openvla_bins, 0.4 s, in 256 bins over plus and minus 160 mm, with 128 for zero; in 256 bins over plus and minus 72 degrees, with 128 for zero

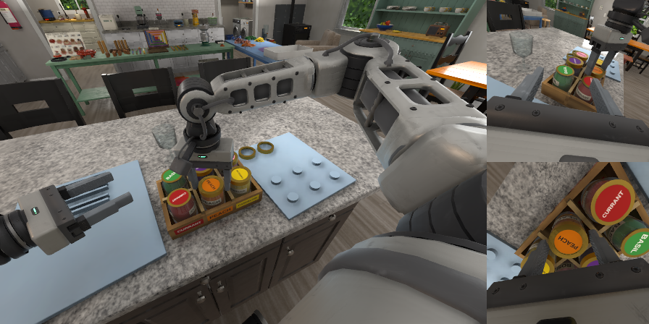R -78 53 448, 0 75 66, -100 -4 4, 68. L -258 53 372, 63 -40 66, 77 42 -48, 77. Base. Head -35 42. Camera 426, 0 -75 -66

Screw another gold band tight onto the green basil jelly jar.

134 109 124 128 124 124 171 128 128 128 128 128 128 179 128 128 128 128 128
